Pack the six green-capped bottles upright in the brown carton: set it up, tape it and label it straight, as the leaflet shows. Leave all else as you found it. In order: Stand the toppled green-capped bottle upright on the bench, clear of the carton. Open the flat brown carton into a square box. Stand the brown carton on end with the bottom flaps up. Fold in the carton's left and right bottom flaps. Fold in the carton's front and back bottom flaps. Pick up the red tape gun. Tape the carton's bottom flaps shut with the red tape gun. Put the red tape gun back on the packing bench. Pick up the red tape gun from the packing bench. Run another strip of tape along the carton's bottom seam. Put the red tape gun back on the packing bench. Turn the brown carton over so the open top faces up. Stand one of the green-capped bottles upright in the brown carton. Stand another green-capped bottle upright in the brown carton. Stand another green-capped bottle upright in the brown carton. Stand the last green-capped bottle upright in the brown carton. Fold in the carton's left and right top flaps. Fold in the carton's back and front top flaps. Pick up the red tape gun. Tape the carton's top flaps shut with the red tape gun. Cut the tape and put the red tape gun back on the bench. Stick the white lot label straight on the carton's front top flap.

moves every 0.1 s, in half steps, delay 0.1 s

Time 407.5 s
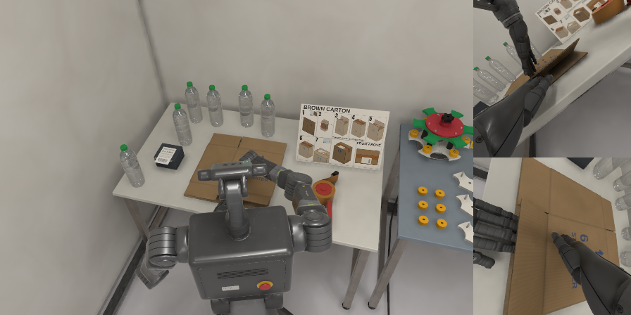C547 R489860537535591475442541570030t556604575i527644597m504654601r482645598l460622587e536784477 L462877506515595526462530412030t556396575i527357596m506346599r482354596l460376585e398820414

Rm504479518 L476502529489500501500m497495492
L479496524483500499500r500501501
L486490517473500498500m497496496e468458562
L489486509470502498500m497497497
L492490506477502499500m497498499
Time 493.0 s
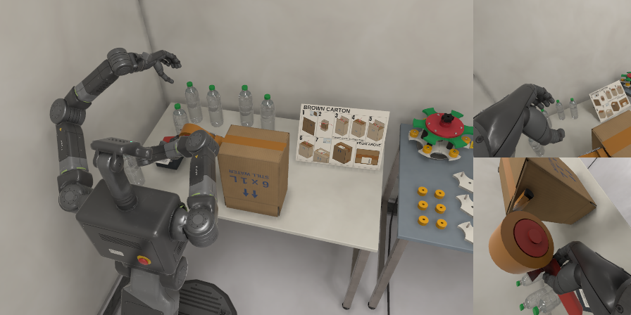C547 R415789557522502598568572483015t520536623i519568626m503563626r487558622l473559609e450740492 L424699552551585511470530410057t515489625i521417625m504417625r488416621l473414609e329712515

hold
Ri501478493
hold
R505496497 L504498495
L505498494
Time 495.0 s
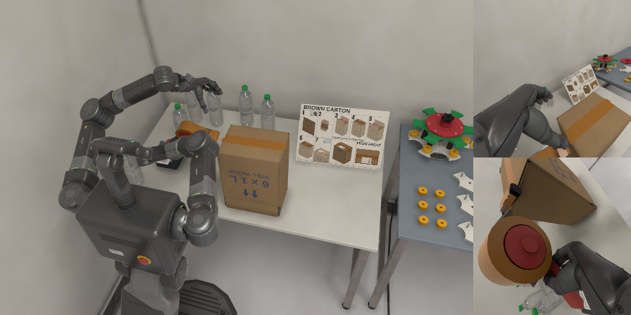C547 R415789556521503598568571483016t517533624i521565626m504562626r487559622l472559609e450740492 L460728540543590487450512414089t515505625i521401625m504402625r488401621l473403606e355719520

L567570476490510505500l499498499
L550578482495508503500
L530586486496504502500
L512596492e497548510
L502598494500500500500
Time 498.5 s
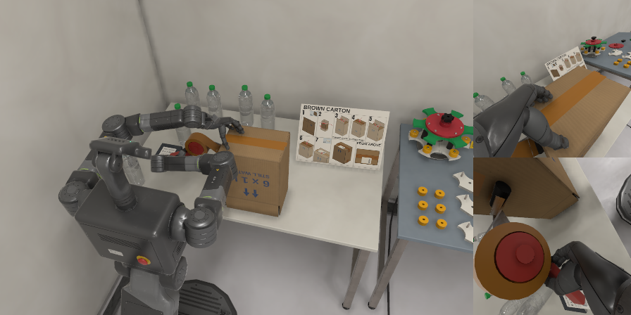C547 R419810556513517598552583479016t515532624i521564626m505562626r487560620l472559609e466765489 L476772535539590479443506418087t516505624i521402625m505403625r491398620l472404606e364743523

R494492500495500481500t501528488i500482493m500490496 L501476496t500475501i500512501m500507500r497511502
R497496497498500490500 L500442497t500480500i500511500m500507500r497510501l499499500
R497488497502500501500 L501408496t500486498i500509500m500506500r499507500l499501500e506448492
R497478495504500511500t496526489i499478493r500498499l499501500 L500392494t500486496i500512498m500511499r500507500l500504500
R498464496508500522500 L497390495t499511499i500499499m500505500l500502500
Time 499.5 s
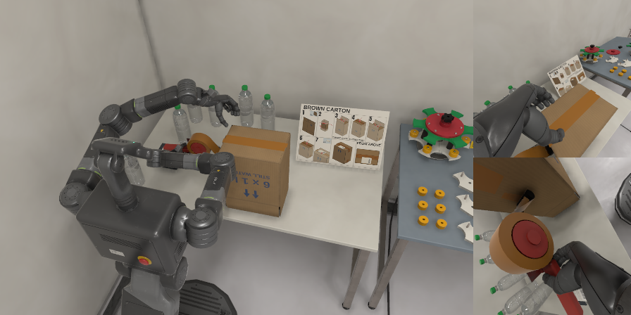C547 R417804556512517598549585479016t520535624i521568626m504562626r488557618l472559609e466766489 L475744535538590477443503418057t515489624i521417625m504417625r488416622l473414609e367727520

hold
hold
R498476496504500514500 L468468507504494498500
R497454497510500529500e534482497 L438440518510490495500
R494444498512500536500e541468498 L421424522514488493500
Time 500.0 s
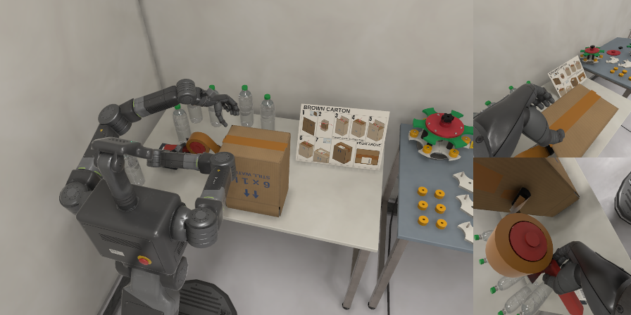C547 R417802556512517598546587480016t519534624i522568626m505562626r488558619l472559609e467766489 L473742535539590478444504417058t515490624i521417625m504417625r488416622l473414609e365727520

R493446496512500536500t491525489e541476495 L421428520512488495500
R495448496512500536500e538490493 L422428521510488495500
R498448496512500536500 L424428522510488495500
R505456497512500536500 L427428522512488495500
R514466493512500536500t490525489r500499500 L427428522512488495500
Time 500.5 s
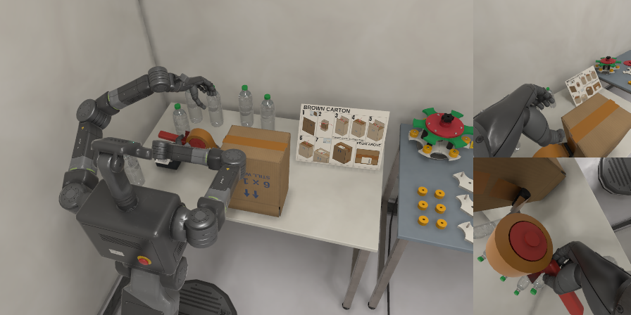C547 R415789556507510599513599490016t519534624i522568626m505563626r488558619l472559609e477762488 L452723542546589493455516412058t515490624i521417625m504417625r488416622l473414609e347719520

R522476490512500536500 L425428521511488493500e446472486
R527482489512500536500 L425428521510488495500
R530486489512500536500 L425428521512488495500
R530486489512500536500 L431434520511488496500
R529484490512500536500 L457458511507492498500
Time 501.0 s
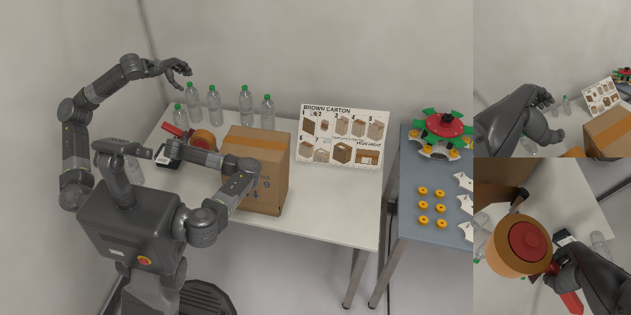C547 R421783555505502600478597500016t518534624i522568626m505563626r488559620l472559609e491768481 L432704549550586508466528410058t515490624i521417625m504417625r488416622l473414609e333713516

R529486490512500536500 L486482501
R529486490512498536500
R527488489512498536500
R523490491512500536500
R518494491511500533500
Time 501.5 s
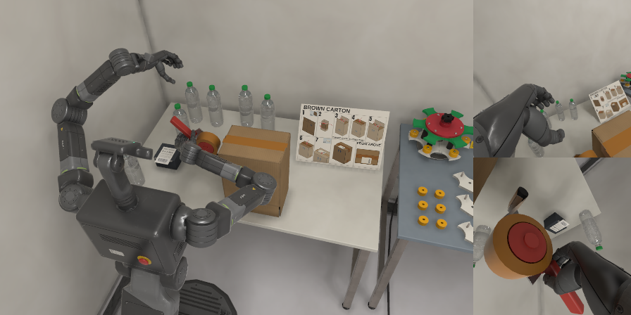C547 R428780553506493600445583509016t518534624i522567626m505563626r488559620l472559609e502778469 L426699551551585512469531410058t515490624i521417625m504417625r488416622l473414609e330712515

R508496494506500521500
hold
hold
hold
hold
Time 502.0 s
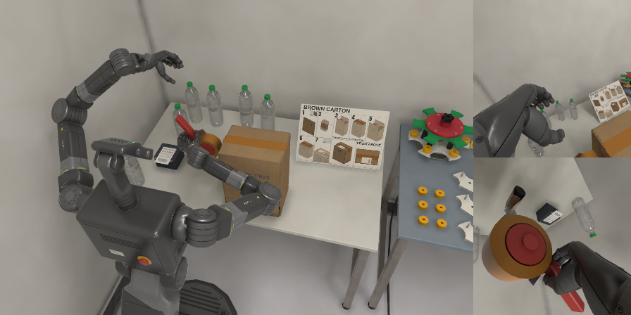C547 R431779552507490599432573512016t517534624i522567626m505563626r488559620l472559609e505783463 L427699551551585512469531410058t515490624i521417625m504417625r488416622l473414609e330712515

hold
R505450494
R508404491
R511380491e514432527
R512388489e515430523
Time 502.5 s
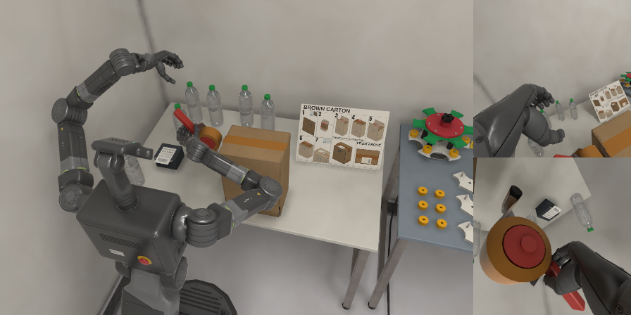C547 R432767551507490599432573512016t516533624i522566626m505563626r488560620l472559609e506778466 L427699551551585512469531410058t515490624i521417625m504417625r488416622l473414609e330712515

R522390487500500503500e515434513
R530392486500500506500e521442502
R541396485502500510500e525450492
R548400483504500514500e531458482
R558408481506502515500e533466473
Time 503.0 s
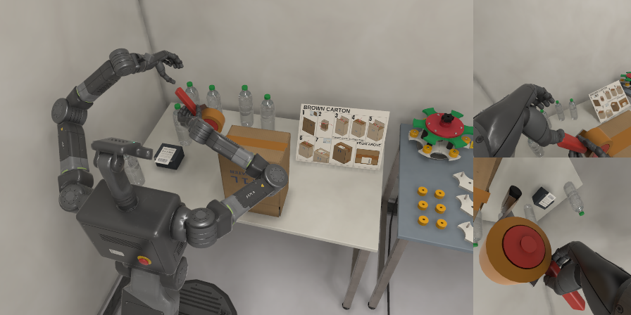C547 R440739548508490599428568513016t516533624i522566626m505563626r488560620l472559609e510762468 L426699551551585512469531410058t515490624i521417625m504417625r488416622l473414609e330712515

R565414479506502518500e538476464
R572428477506500518500e543484452
R579440475506500518500e545494444
R588456473506500515500e545506434
R595470471506500515500e543510424
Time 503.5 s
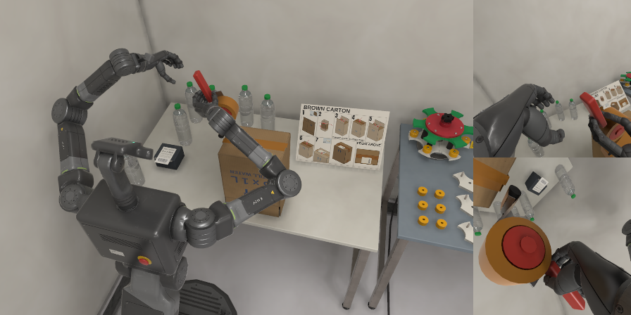C547 R459720543510486599417554516016t516533624i522566626m505563626r488560620l472559609e521756458 L427699551551585512469531410058t515490624i521417625m504417625r488416622l473414609e330712515

R602482469506502515500e544512411
R604486467506502515500
R605490468504500514500
R605490468504500514500
R605492468504500514500
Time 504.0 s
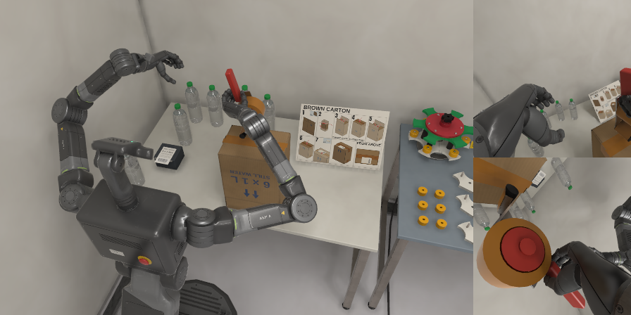C547 R487717535512484598410541518016t516533624i522565626m505562625r488560620l472559609e531759435 L427699551551585512469531410058t515490624i521417625m504417625r488416622l473414609e330712515

R602494469504500514500
R602496469504500514500
R602500469504502514500
R602504469504502514500
R601508470504500514500
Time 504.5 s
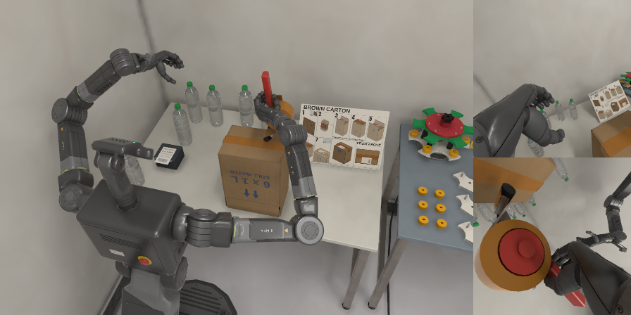C547 R515717527515482597406527519016t515532624i523564626m505562625r488560620l472559609e534761416 L427699551551585512469531410058t515490624i521417625m504417625r488416622l473414609e330712515

R601510470505500512500m500489495l499500500
R602512469504500511500e495524488
R601512467502500513500e496522499
R600512469504500514500
R601512470504502514500
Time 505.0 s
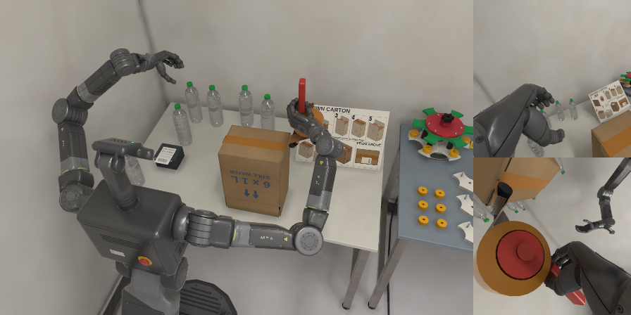C547 R544721519517480597403514520016t514531625i523563625m505562625r488560620l471560609e534767411 L427700551551585512469531410058t515490624i521417625m504417625r488416622l473414609e330712515

R594512472502502513500
R558506481t497529488l501499500
hold
hold
R492494501500500500500
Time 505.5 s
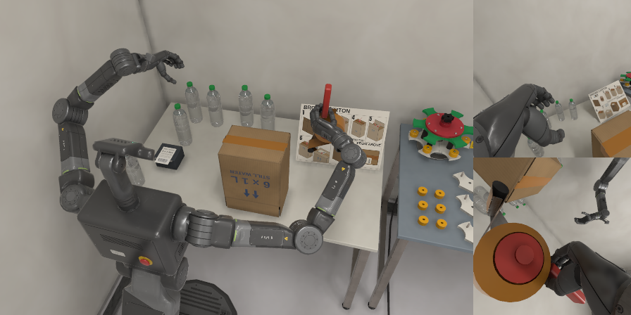C547 R561724515519480596402506521016t513530625i523562625m505561625r488560620l472560609e533767413 L427699551551585512469531410058t515490624i521417625m504417625r488416622l473414609e330712515

hold
Rt499530488i497484493m500491496r500497500 B500499500
B500493500
B501481501
B502468501
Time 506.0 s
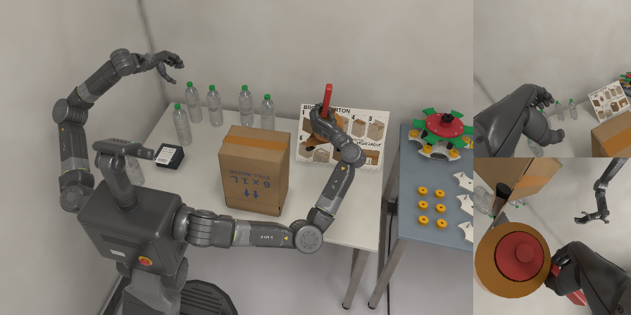C547 R561723515519480596402506520016t513531625i520563625m505561625r488560621l472559609e534768413 L428699551551585512469531410058t515490624i521417625m504417625r488416622l473414609e331712515

Rt500530488m500490496r501496499 B502458501
B502453501
B502454501
B502461501
B502471501
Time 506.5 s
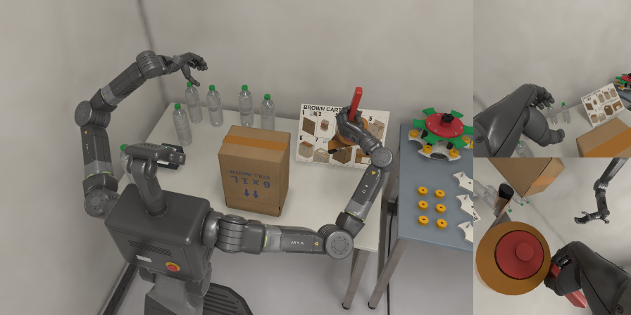C547 R586724509519480596402505520016t514531625i519563625m504561625r488559621l472559609e555768409 L453699545550586512469531410058t515490624i521417625m504417625r488416622l473414609e352712509

B501484501
hold
hold
hold
hold
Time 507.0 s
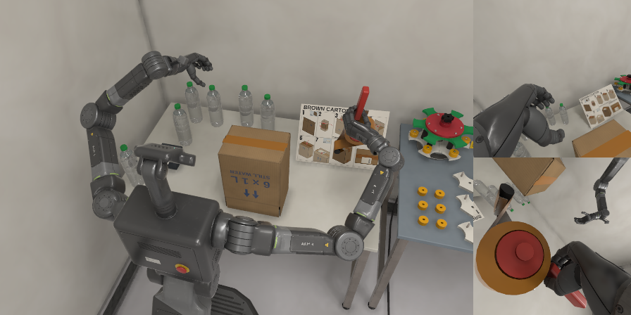C547 R588723509518480596402506520016t514531625i519563625m504561625r488559621l472559609e563767407 L454699544551585512470531410058t515490624i521417625m504417625r488416622l473414609e358713507

hold
L507498495
hold
hold
Rt501530488m501491496r500497499
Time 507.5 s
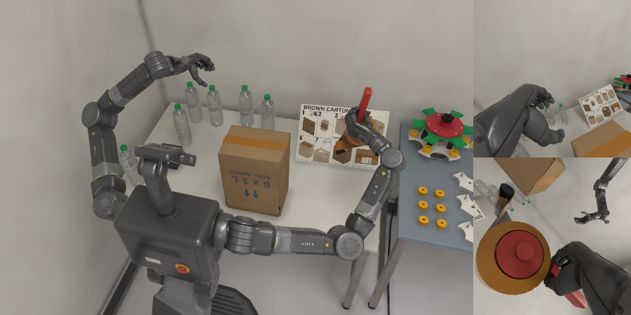C547 R590724509518480596402505520016t514531625i519563625m504561625r488559621l472559609e563767407 L457699544550585512470531410058t515490624i521417625m504417625r488416622l473414609e359712507

hold
R498502499500502500500
R510538503497514500500
R519574508492526501500
R522594511490532499500
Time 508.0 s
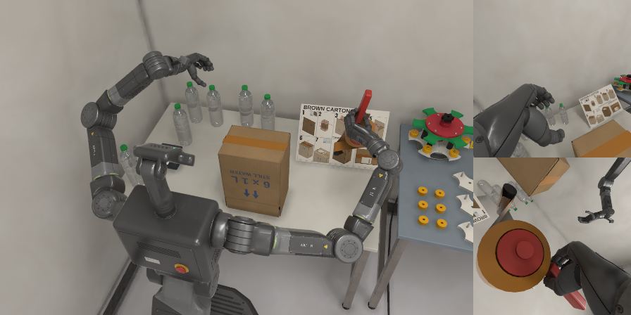C547 R591729510525482595404506526016t515531625i519563625m505561625r488558620l472559609e563769405 L456699544551585512470531410058t515490624i521417625m504417625r488416622l473414609e359712507

R519592511490532499500
R515596510490532499500
R511596509492532501500
R506598508492530501500
R503598505490530499500e487524476
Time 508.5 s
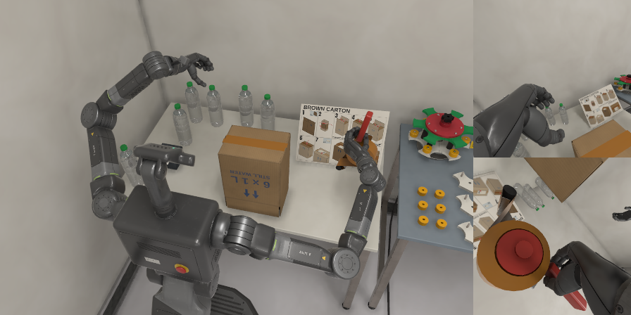C547 R598756513552490585415509552016t515531625i519563625m505561624r488558620l472559609e560777394 L456699544551585512470531410058t515490624i521417625m504417625r488416622l473414609e359712507

R499600504490532499500e491510474
R492596504492532501500e502482473
R486582501492526501500e517448477
R483566499493522499500e526424491
R484560494496522499500m500492497e525426505
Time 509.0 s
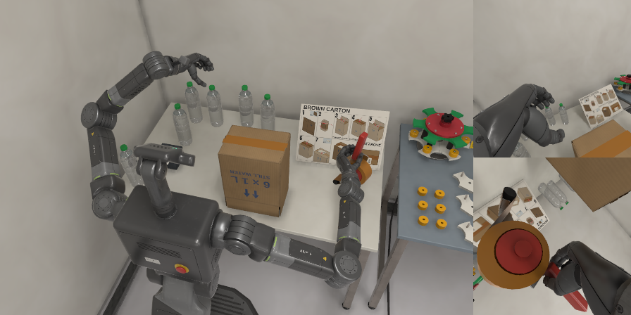C547 R597782513572496570431513571016t516531625i519563625m505560624r488558620l472559609e559776388 L456699544551585512470531410058t515490624i521417625m504417625r488416622l473414609e359712507

R482572487493526499500e514460514
R472582484492530501500
R464590478489534501500
R460584476489534501500
R470554483492524501500t498530487
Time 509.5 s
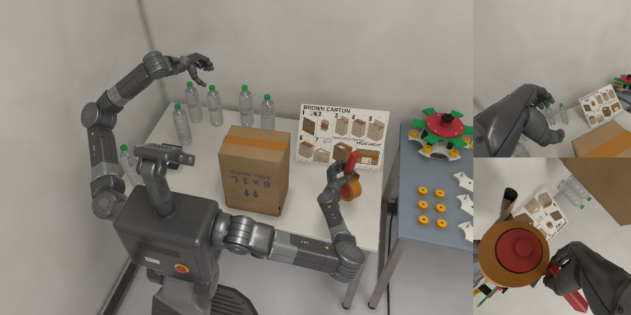C547 R591804509587501549452519586016t516531625i519563625m505561624r488557620l472559609e562769391 L456699544551585512470531410058t515490624i521417625m504417625r488416622l473414609e359712507

R488516493
hold
R498494499
R498496499499500502500
R497510500497508510500
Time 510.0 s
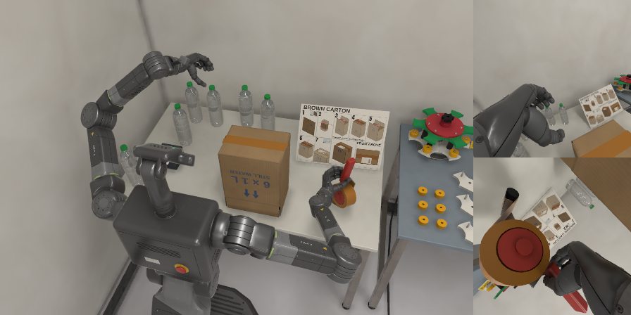C547 R589809507591502542459521589016t516531624i519564625m505561625r488557620l472559609e561774393 L456699544551585512470531410058t515490624i521417625m504417625r488416622l473414609e359712507

R497526500495518522500
R494538500494522529500
R494538500494522529500
R494536500495524527500t497529488i501481493m500492497
R496532502497526526500
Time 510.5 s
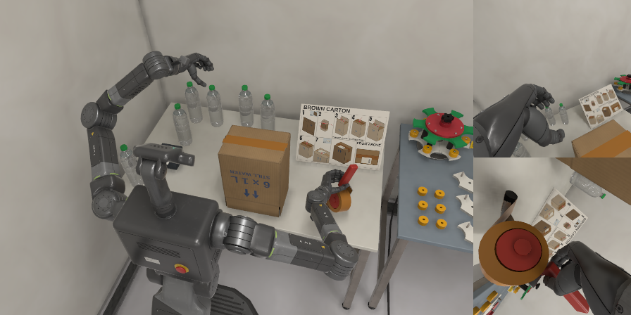C547 R589819507594523526470518594016t516531624i519564625m505561625r488557620l472559609e559778397 L456699544551585512470531410058t515490624i521417625m504417625r488416622l473414609e359712507

R495524503498528524500
R495516503500530521500
R495512503503534518500
R496512502504534517500
R496510502504534517500
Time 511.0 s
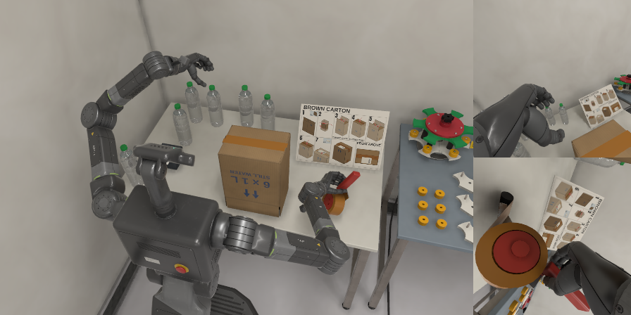C547 R588827507591541500494514599016t516531625i521564625m504561625r488558620l472559609e556787406 L456699544551585512470531410058t515490624i521417625m504417625r488416622l473414609e359712507

R496510502504534517500
R495512503504534517500e481520544
R497512503503534515500
R496512505506534515500
R495514503508532515500
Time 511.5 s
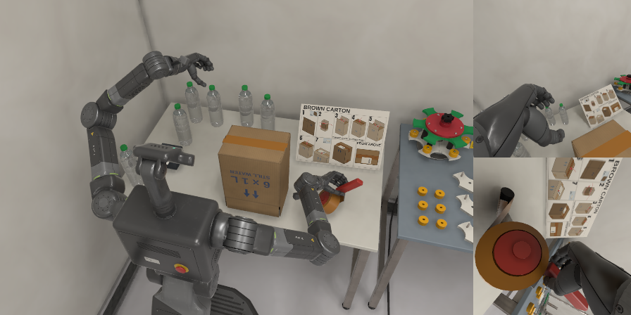C547 R588831507580555475523511597016t515531625i521564625m504561625r488558620l472559609e550793417 L456699544551585512470531410058t515490624i521417625m504417625r488416622l473414609e359712507

R492516504510532513500i500483494r500497499
R490514502510534513500
R490514502510534513500
R492514504511534512500
R492516504511534512500
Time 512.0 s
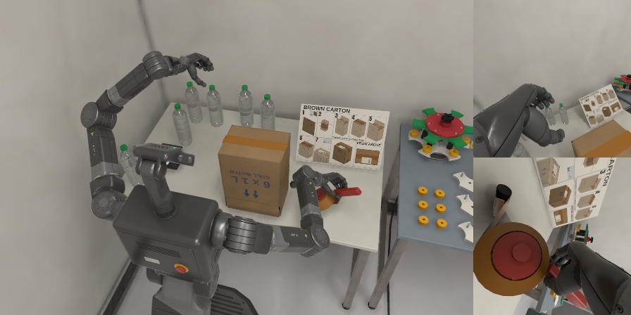C547 R586837507561567459550507586016t515531625i522563625m504561625r488559621l472559609e544798427 L456699544551585512470531410058t515490624i521417625m504417625r488416622l473414609e359712507

R492516504511532512500
R492516504514532512500
R490520502515532510500
R490522502516532509500t500531487m500493497r500495498
R493522502518532507500
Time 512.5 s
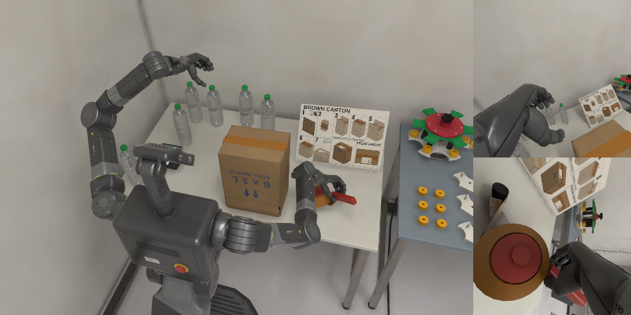C547 R583843508540578453573504568016t514530625i522562625m504561625r488559621l472559609e537800435 L456699544551585512470531410058t515490624i521417625m504417625r488416622l473414609e359712507

R493524502518532507500
R492526501519532508500
R492526501520532507500
R490526502520530504500
R492528501519530503500
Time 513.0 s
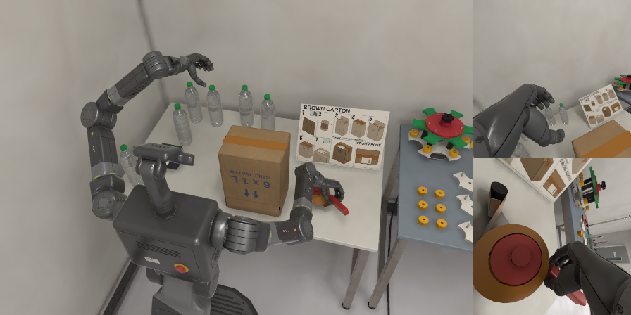C547 R581851509521589459590499544016t514530625i522562625m504561624r487559621l472559609e532802440 L456699544551585512470531410058t515490624i521417625m504417625r488416622l473414609e359712507

R490530499520532501500
R490532499523532501500t502532487i498485495m501493498
R489532501523530501500
R490530499521530500500
R490530499520530501500
